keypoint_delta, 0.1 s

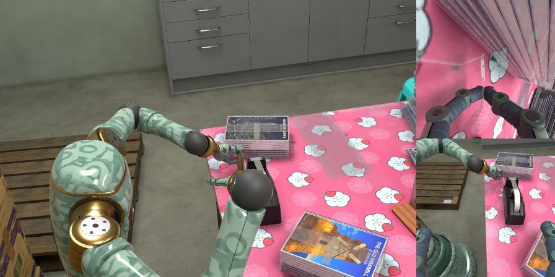R 12 559 725, -12 50 86, 99 -2 15, 83, tips 0 -49 96, 0 49 97. L 34 841 1186, 72 60 36, 53 -80 27, 0, tips 0 2 96, 0 -5 96. Camera 873, -4 54 84, 100 7 0

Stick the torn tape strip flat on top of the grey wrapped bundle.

R500500500 L500500500t500494497i500512494
